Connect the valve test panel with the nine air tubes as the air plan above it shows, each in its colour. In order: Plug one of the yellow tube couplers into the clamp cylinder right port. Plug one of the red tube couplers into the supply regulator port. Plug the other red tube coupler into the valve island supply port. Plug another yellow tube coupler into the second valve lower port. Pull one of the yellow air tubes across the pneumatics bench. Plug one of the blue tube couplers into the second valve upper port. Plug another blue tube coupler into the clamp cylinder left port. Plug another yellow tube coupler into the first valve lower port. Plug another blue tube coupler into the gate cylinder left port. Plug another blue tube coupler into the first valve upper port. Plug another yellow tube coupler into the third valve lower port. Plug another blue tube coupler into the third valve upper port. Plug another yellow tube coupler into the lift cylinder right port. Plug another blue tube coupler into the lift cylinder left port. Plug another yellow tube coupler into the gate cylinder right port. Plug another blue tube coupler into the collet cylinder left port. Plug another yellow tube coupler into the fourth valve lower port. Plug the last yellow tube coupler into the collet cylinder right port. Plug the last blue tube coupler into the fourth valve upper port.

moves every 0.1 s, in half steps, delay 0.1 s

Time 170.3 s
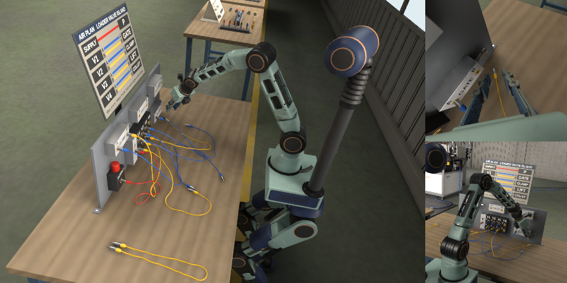C536 R470719609465583544578499562034e557611537

R485524499
hold
hold
hold
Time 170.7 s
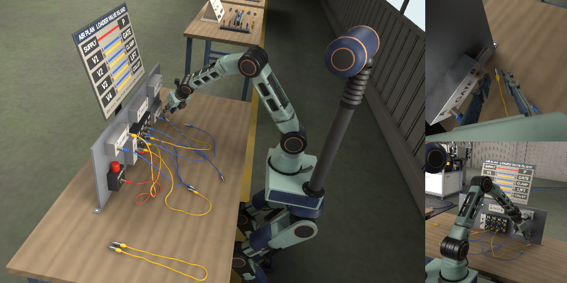C536 R467723610466582546579499561034e550615536

hold
R494520508500500500491
R488540514
R489546512
R494536506499500502500
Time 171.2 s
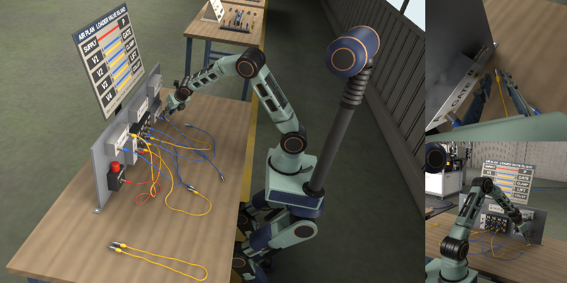C536 R466728611466582546579499561025e547618537

R498528504
R501524503
R500512500
hold
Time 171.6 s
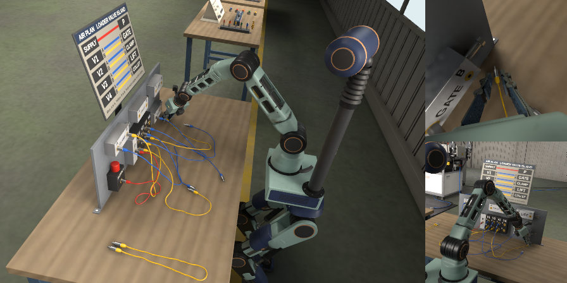C536 R465734612465582545579500561025e544621539

hold
R500504500500500500490
R500504500500500500490
R500504500501500498490
R502504501501500498482
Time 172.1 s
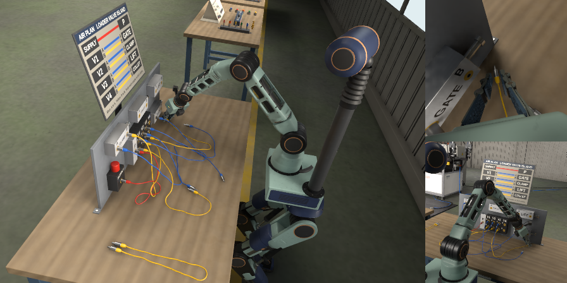C536 R465734612465582546579500561018e544621538

hold
hold
hold
hold
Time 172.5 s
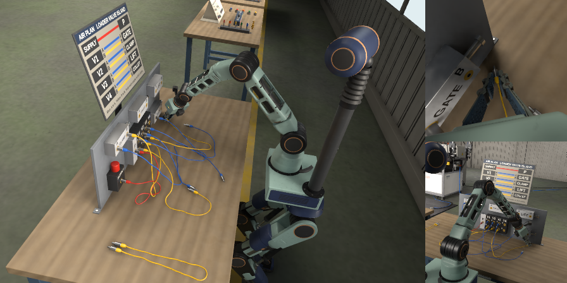C536 R465735612465582546579500561013e543622538

hold
hold
R517476498498498499500
R532446495498492499500
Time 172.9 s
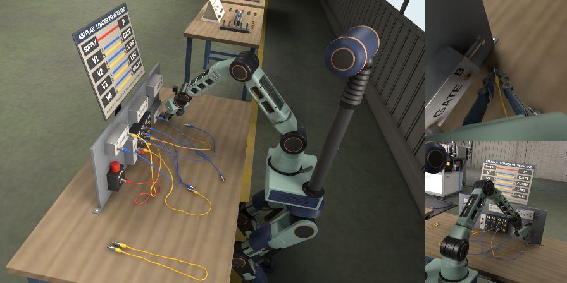C536 R466734612465582546579499561012e543622538

R539416491498478499500
R542404489498466499500
R541392488498460499500
R536384483498456499500e617452519
